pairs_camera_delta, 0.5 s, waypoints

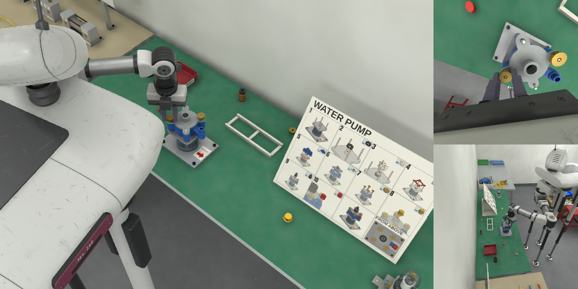R -145 -85 1484, 0 63 78, 100 6 -5, 23. Base. Camera 1250, -1 -62 -78

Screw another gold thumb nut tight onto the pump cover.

position x=+1 y=+0 z=+0 rotation rx=-0.1 ry=+19.0 rz=+23.6 grip=-9 | base forward=+0 left=+0 turn_left=+0.0
